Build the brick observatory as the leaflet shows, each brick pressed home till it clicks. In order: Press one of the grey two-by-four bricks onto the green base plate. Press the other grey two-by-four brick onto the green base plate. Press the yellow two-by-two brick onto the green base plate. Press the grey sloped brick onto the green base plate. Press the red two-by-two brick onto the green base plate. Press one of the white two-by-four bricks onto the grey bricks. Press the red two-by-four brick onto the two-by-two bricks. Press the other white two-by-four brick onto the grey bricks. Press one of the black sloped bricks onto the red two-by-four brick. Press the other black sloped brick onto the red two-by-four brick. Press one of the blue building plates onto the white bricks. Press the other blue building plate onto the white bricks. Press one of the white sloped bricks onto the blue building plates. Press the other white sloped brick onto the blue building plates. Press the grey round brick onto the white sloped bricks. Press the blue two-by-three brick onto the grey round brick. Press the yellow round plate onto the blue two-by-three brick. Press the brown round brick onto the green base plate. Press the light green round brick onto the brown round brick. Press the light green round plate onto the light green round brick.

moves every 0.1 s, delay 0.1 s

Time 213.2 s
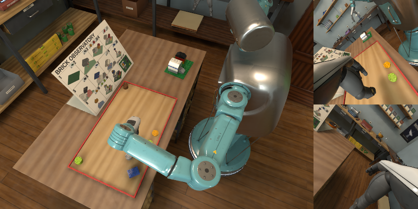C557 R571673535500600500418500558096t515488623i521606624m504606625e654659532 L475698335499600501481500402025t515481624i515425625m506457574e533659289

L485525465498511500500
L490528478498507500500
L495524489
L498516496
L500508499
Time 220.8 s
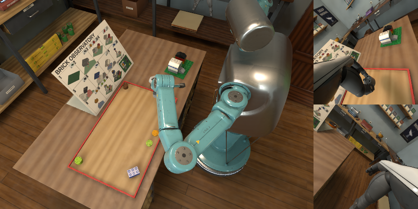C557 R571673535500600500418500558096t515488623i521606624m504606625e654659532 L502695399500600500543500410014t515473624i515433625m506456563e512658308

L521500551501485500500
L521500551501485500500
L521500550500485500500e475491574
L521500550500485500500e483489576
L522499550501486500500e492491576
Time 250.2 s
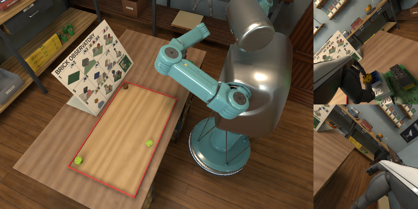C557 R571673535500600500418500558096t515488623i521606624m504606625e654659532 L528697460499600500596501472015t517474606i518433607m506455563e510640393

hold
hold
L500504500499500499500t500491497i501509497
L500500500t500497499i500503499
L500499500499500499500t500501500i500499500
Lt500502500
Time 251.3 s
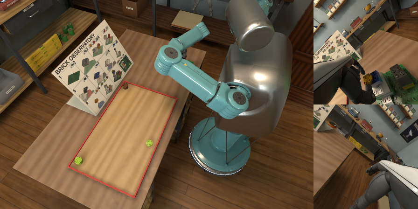C557 R571673535500600500418500558096t515488623i521606624m504606625e654659532 L528695460500600499596499472023t516480606i517427607m506456567e510639393

L500484500m500500505
L500486500
L500491500m500500502
L500496500m500500501
Lm500500501
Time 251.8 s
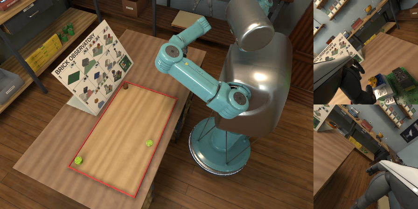C557 R571673535500600500418500558096t515488623i521606624m504606625e654659532 L528689460500600499596499472024t516480606i516426607m506456573e511637393

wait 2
Lt500501501i499499502
Lt501505508i498492510
Lt501515516i498481517
Lt499525516i500475514
Lt498524508i501481506
Lt499516501
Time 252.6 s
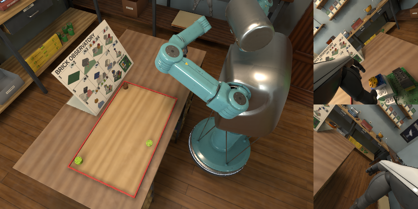C557 R571673535500600500418500558096t515488623i521606624m504606625e654659532 L528689460500600499596499472056t516500624i514402625m506456574e511637393

Lt499507499i500495499
Lt500504499
hold
Lt500497501i500501500
L497498498500501500500t500490502i500506502
L493495496500504500500t500486501i500511501
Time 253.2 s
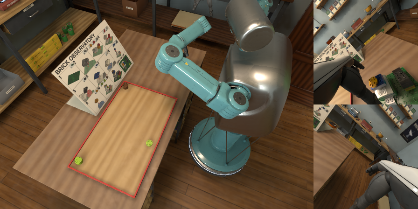C557 R571673535500600500418500558096t515488623i521606624m504606625e654659532 L528689460500600499596499472069t515510624i515396624m506456574e511637392

L486494493500508500500t500488500i500515501e492495482
L479496489500511500500t500491499i500512500
L473498486500515500500t500490500i500511500
L468500484500518500500t500487500i500512500
L466500483500519500500t500487500i500512500
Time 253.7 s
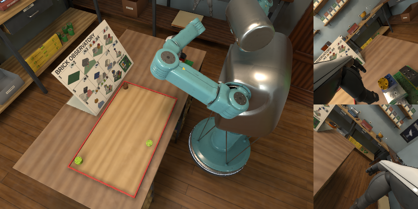C557 R571673535500600500418500558096t515488623i521606624m504606625e655659532 L518687455500600499589499454041t515492624i515415625m506456574e503637377

L466500482500519500500t500497500i500502500
L466500482501519500500t500502500i500501500
L466500482500519500500t500499500i500503500
L466500482500518500500e496510462
L466500483500518500500t500495500e498510465
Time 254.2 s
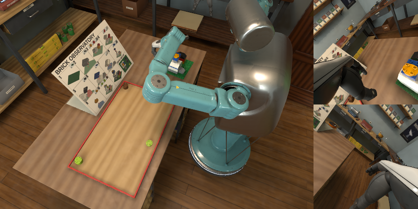C557 R571673535500600500418500558096t515488623i521606624m504606625e655659532 L500687446500600499568499426030t515485625i515423626m506456574e498644355

L465500483500519500500t500494499i500507499m500500499e499512470
L465500482500519500500t499500500i500501500m500500499e500512476
L466500482500519500500t499500500i500499500m500500501e501511479
L466501483500519501500t500501500m500500501e501511485
L466503483500520501500e500512491
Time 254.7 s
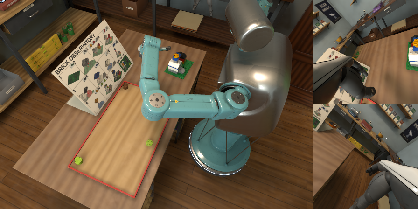C557 R571673535500600500418500558096t515488623i521606624m504606625e655659532 L482687437500600500539499408025t515481624i515426625m506457574e498650343

L466506483500520500500e499513496
L466510483500519500500e499513500
L466514482500519501500
L468523483500518501500
L470534485500517500500
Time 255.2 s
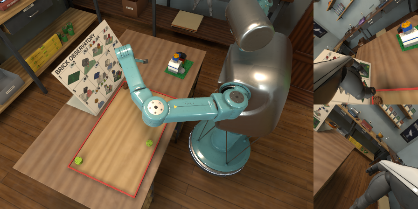C557 R571673535500600500418500558096t515488623i521606624m504606625e655659532 L464692428500600500506500400025t515481624i515425625m506457574e497657344

L477538489499513500500
L487536493499508501500
L494528497
L498519499500501501500
L500510500
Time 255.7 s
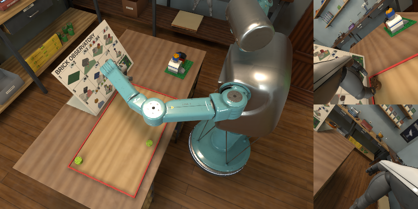C557 R571673535500600500418500558096t515488623i521606624m504606625e655659532 L455709424500600500489500401025t515481624i515425625m506457574e497666348

L500504500
hold
hold
L501505500
L502510500
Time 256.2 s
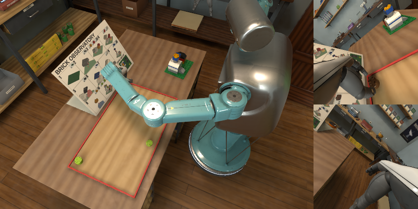C557 R571673535500600500418500558096t515488623i521606624m504606625e655659532 L455711424499600500489500401025t515481624i515425625m506457574e497667348

L501514500
L500513500t500497500i500503500
L500509500t500492500i500508500
Lt500488500i500512500
L500501500t500489500i500511500
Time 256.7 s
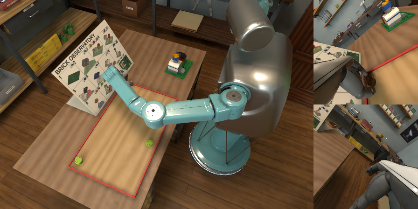C557 R571673535500600500418500558096t515488623i521606624m504606625e655659532 L456717424500600500489500401018t515476624i515430626m506457574e497669347

Lt500499500i500503499
Lt501492498i502509497m500500497
Lt502485495i503516494
Lt502483495i503516495m500500497
Lt501481495i502518495m500500497
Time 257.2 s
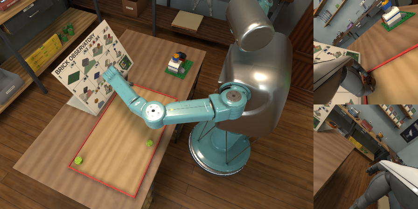C557 R571673535500600500418500558096t515488623i521606624m504606625e655659532 L456717424499600500489500401015t515475624i516433625m506456572e497669347

Lm500500497
Lm500500497
Lm500500497
L500498500
L499494500501500499500t502482495m500500497e499494500
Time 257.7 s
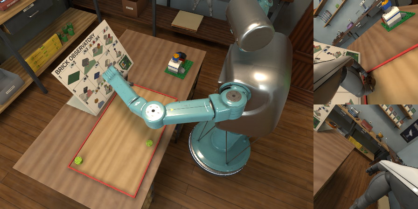C557 R571673535500600500418500558096t515488623i521606624m504606625e655659532 L456717424500600500489500401014t515474624i515433625m507456567e497669347

L502488500
L506481500m500500497
L519479500500502500500
L537483500500503500500
L550489501500503500500m500499499
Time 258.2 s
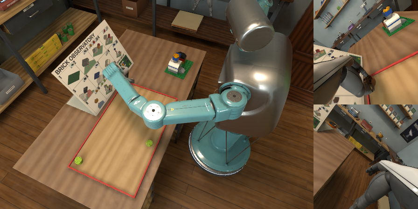C557 R571673535500600500418500558096t515488623i521606624m504606625e654659532 L461709424500600500488500401014t515474624i515433625m507456564e497665342

L554494502500503499500e505495475
L555497503500503499500
L556499504500503499500
L556500505500504499500
L555500506500504499500
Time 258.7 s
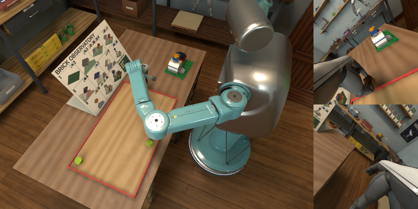C557 R571673535500600500418500558096t515488623i521606624m504606625e654659532 L490706425500600500483500402015t515474624i515433625m507455563e500664332

L554500507500504499500
L554500509500504500500e498495506
L554500512500504500500
L554500514500505499500
L552501517500505499500
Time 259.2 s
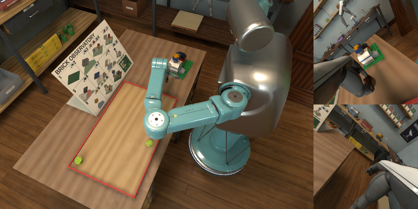C557 R571673535500600500418500558096t515488623i521606624m504606625e654659532 L518706430500600500476500403015t515474624i515433625m507455563e498663337

L551500520500505499500
L549500524500506500500
L546500529500507500500e497497550
L540500536501507500500e501497555
L534500543501507499500e506498557
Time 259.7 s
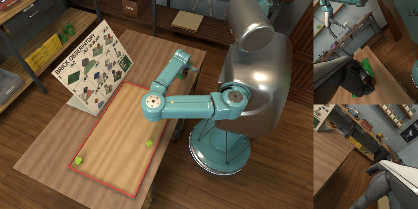C557 R571673535500600500418500558096t515488623i521606624m504606625e654659532 L544706442500600500465500406015t515474624i515433625m507455563e497662361

L525501548500507499500
L514502551500507500500
L504508548501506500500
L498515539501505500500
L496518525501503500500
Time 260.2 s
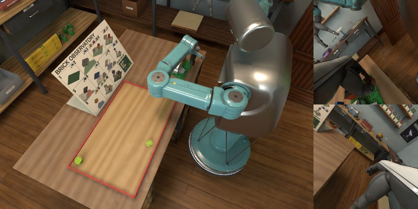C557 R571673535500600500418500558096t515488623i521606624m504606625e654659532 L553709466501600499454500411015t515474624i515433625m507455563e503664386

L497516512
L498512503
hold
hold
hold
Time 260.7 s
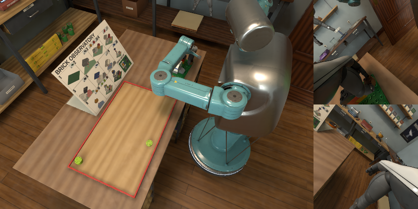C557 R571673535500600500418500558096t515488623i521606624m504606625e654659532 L552715471501600500453500412015t515474624i515433625m507455563e504667387

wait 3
L499500498
L498500496500501501500
L498501497
hold
L500502501
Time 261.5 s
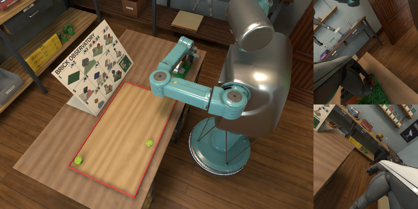C557 R571673535500600500418500558096t515488623i521606624m504606625e654659532 L551715470500600500452500412015t515474624i515433625m507455563e504667386

L500502501
L500503502
L500504502
L500505501
L500504500
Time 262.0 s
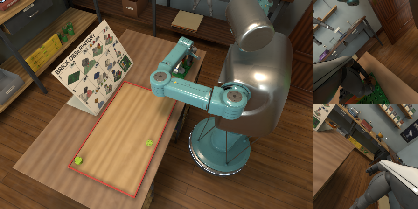C557 R571673535500600500418500558096t515488623i521606624m504606625e654659532 L552716471500600500452500412015t515474624i515433625m507455563e504668387

L500504499
hold
hold
L500506500t502476492i504523492
L500508500t502474491i504525491
L500509500
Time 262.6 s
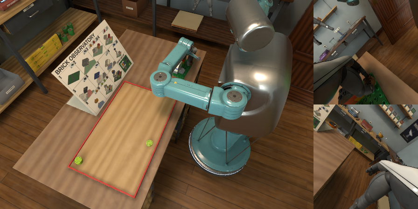C557 R571673535500600500418500558096t515488623i521606624m504606625e654659532 L552717471500600500452500412014t515474624i515434625m507455563e504669387

L499510500
hold
hold
hold
L499504499499499500500t501487497i502513497
L500500499t500499500i500501500
